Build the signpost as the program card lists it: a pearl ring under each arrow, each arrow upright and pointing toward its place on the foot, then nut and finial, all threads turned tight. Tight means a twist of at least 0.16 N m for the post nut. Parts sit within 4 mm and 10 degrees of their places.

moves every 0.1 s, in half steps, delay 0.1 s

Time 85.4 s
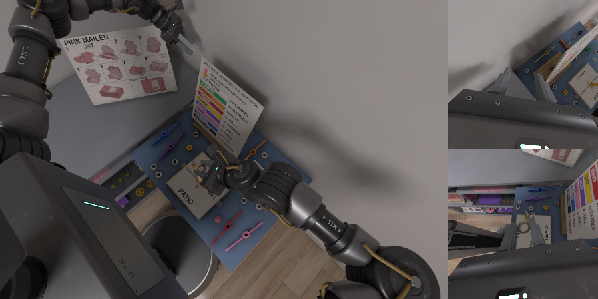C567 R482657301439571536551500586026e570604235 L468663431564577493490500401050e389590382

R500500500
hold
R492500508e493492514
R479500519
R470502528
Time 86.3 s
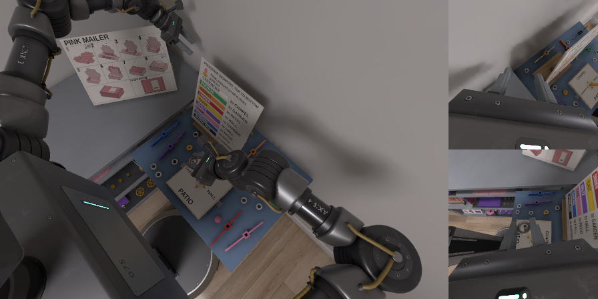C567 R475659309439571536551500586026e565605244 L468663431564577493490500401050e389590382

R500526498
R502524498
R500520500
R500516502
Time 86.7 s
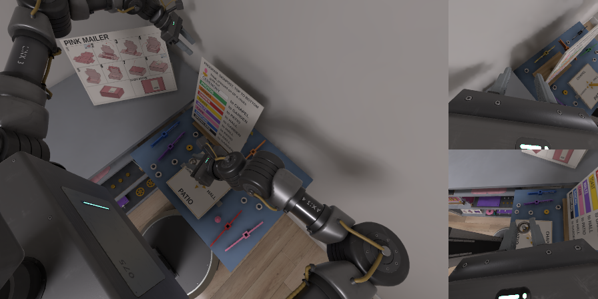C567 R474664308439570536551500586026e565609244 L469663431564577493490500401050e389590382

R498514500
R500514498
R500514498
R502518500
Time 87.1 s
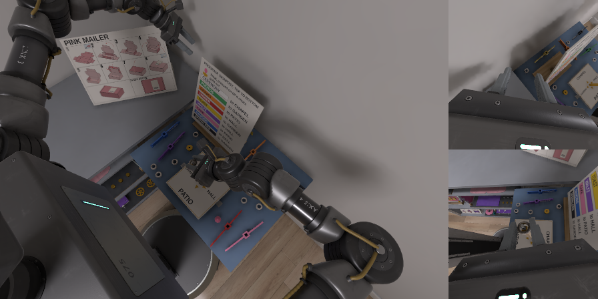C567 R474667309439570536551500586025e564612244 L468663431564577493490500401050e389590382

R500524500
R500540500
R500558500
R500570500
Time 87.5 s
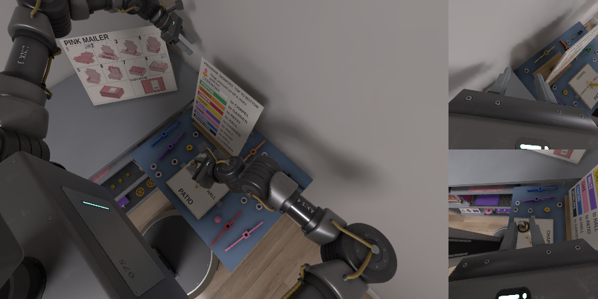C567 R474674309439570536551500586025e563618243 L468663431564577493490500401050e389590382

R500576500
R500578500e488548495
R500578500
R500578500
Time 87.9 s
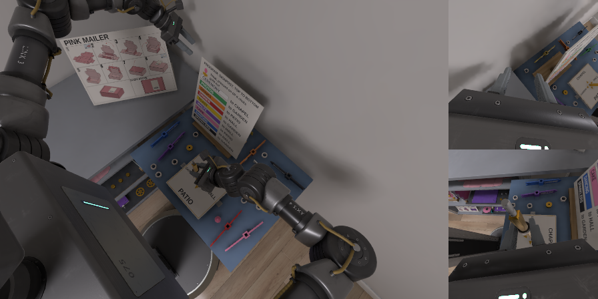C567 R474689309439570536551500586025e561628242 L469663431564577493490500401050e389590382

R500578500
R500578500
R500576500
R500578500
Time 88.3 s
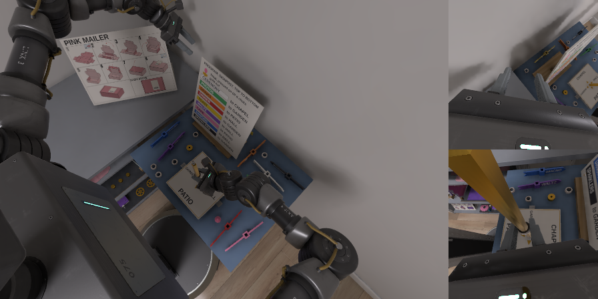C567 R474705309439570536551500586025e557639240 L468663431564577493490500401050e389590382

R500578500
R500578500
R502576500
R502568500
